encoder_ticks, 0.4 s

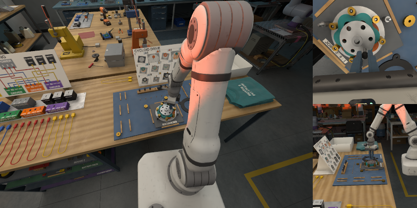R joints 2 21 129 0 29 -70, 455 -11 86, 0 0 -100, 93 -37 0, 12. Torso joints 544. Base. Head -6 52. Camera -2 142 708, 61 -7 -79, -11 -99 0
2066,2289,3519,2046,2383,1256,12,544,0,0,2048,1975,2638

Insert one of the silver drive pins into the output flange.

2066,2321,3524,2046,2347,1256,0,544,0,0,2048,1974,2638
